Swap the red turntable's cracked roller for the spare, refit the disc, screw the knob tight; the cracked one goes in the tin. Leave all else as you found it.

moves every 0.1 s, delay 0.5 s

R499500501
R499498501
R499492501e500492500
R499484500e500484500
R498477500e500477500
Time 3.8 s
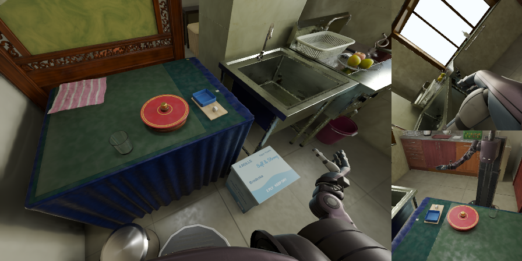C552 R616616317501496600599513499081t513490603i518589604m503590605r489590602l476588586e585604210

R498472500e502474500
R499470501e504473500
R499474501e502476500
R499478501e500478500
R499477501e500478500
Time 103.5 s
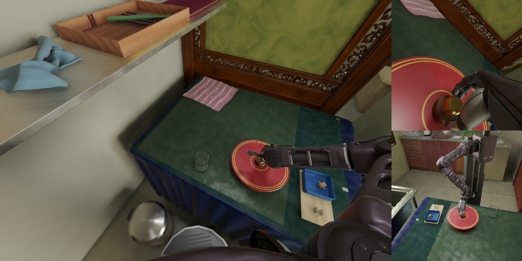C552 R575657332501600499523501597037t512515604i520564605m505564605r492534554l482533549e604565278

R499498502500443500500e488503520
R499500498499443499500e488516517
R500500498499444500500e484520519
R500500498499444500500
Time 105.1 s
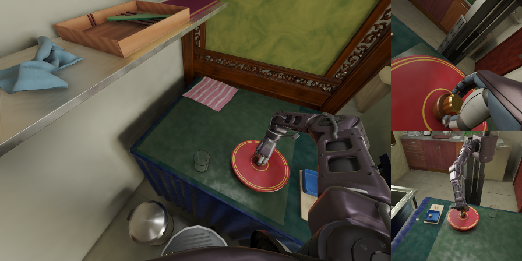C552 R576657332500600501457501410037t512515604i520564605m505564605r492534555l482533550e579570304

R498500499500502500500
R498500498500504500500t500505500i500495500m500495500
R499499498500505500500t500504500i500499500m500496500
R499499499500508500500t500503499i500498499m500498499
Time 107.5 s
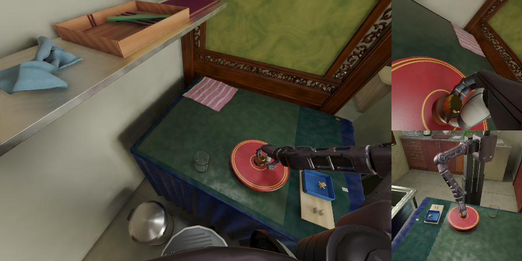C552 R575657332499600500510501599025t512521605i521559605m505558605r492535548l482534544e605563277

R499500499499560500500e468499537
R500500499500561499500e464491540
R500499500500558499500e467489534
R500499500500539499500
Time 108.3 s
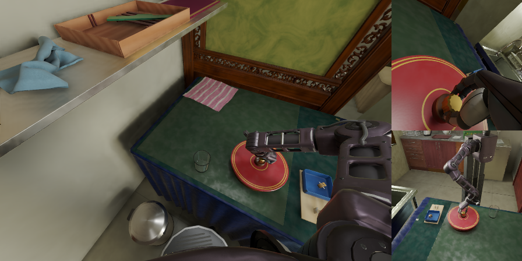C552 R575657332499600500600501494025t513520605i520558605m505557605r491536547l482535543e586567300

R499499500500498500500t501508498i499497499m500498499
R499499500500497500500t500499500i500499500m500499500
R499499500500495501500t500498500i500502500m500502500
R499499500500491501500t500496500i500504500m500504500
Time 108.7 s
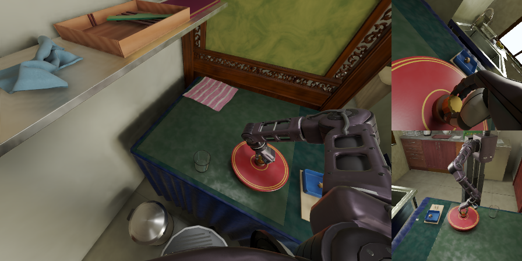C552 R575657332500600500595500470025t512520604i520558606m505557605r491536547l482535543e584567302

R499500500500475500500t500495500i500506500m500506500r500500501l500500501e506493497
R499500500500457500500t500497500i500504500m500505500r500499504l500499503
R499500499500446500500r500499503
R498500498500443501500m501501500r500499505l501499504e531501470
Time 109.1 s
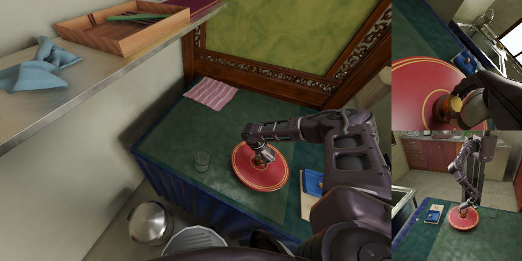C552 R575657332500600500596500472028t512518605i520559606m505558605r491536547l482535543e583567302

R498500498500443500500r500499504l500500503e535508461
R500499498501443500500r500499504e537507454
R500498499501443500500r500500502l500500501
R500499500501443500500e526497461
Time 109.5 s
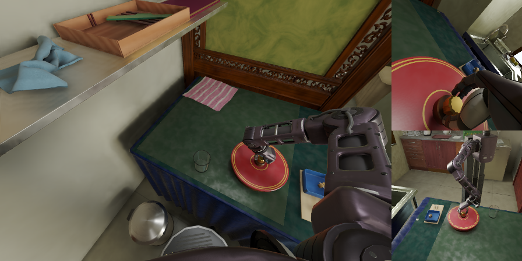C552 R575657332499600499598501520037t512514605i520564606m505564605r491535550l482534545e588564299

R499499500500442500500r500500501l501500501
R500500499500442500500
R500499500500443501500l500500501
R500499500500444501500l500499501
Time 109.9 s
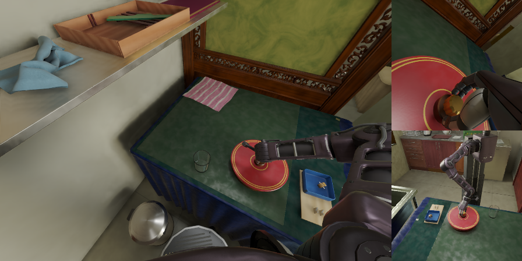C552 R575657332500600499565501576038t512514604i520564606m506564605r491534554l481534548e600566284

R500499501501444501500
R499498502501443501500e489493522
R499498502501443501500e488506521
R499500499499442499500e488516515
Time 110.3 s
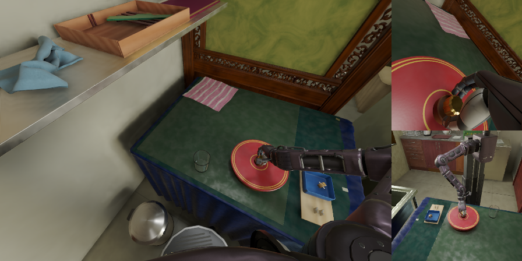C552 R575657332501600499493501600038t512514604i520564606m506564605r491534556l482534549e606563275

R500500498499443499500
R500500497499443499500
R498499498499444500500
R497499499499443500500
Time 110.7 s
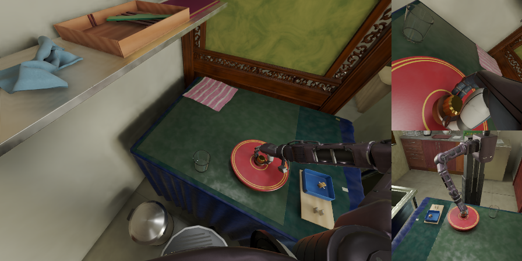C552 R575657333500600501420500560038t512514604i520564606m506564605r491534556l482533550e603560281

R498499500499443500500
R498499499500443500500
R498500499500443500500
R498499499500446500500e469500523
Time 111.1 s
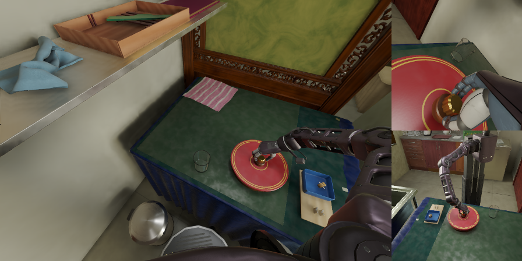C552 R575657332501600501400501498038t512514604i520564606m506564605r491534556l482533550e595567290

R498499499499464500500
hold
R499499498500497499500
hold
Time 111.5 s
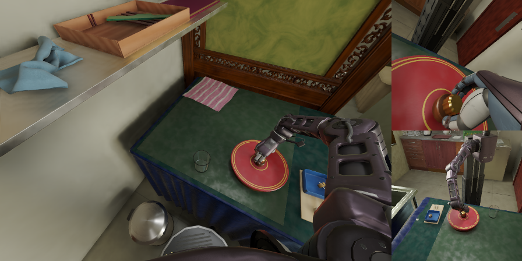C552 R575657332500600501436501423038t512514604i520564606m506564605r491534556l482533550e583572301

R499499499
hold
Rt501505500i500494500m500495500
R499499499500501500500
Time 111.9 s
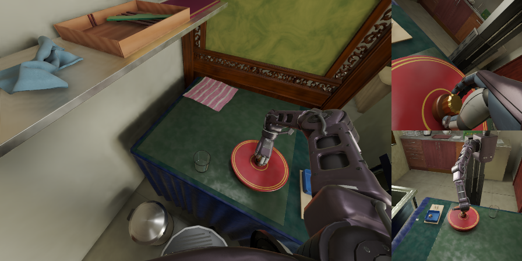C552 R575657332500600500463500407038t512514604i520564606m506564605r491534556l482533550e577571305

R499499499500503500500t500505500i500494500m500495500
R499499499500504500500t500505500i500499500m500496500
R499500499500507500500t500502499i500497499m500499499
R499500499500510500500t501507498i499494498m500497498r500500498l500500499
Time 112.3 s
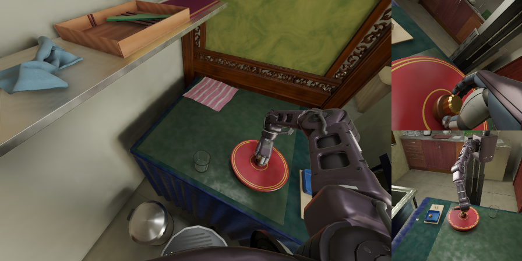C552 R575657332500600501463501407037t512514605i520564606m506564605r491534556l482533550e577571305

R499500499500522500500t501513497i499492498m499494498l501500498
R499499499501539500500t502514497i499492498m499493498r500500497
R499499499501554500500l501501498
R500499499500560500500i499491498r500500498l501500498
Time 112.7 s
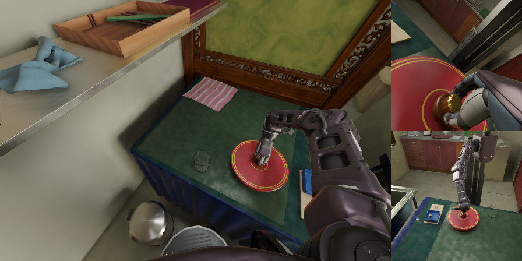C552 R575657332500600500459500409028t512519605i520559606m506559605r491534556l482533550e578571305

R500499499500561501500t501514496r500500498l500500498
R499499499500561500500r500500498l500500498
R499499499501561500500
R499499499501562500500t502514497r500500498l500500498
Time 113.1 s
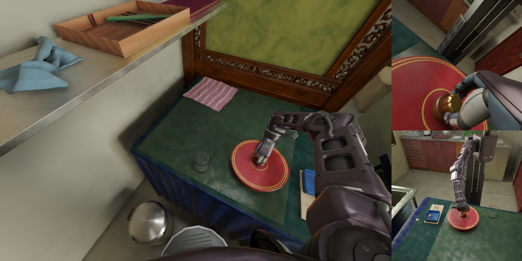C552 R575657332501600501423501437025t513520604i520558605m505557604r492534553l482533548e585570299

R499499499501561500500
R498499499500562500500
R497499500501561501500r500501498l500501499
R498499501501561501500e502493498
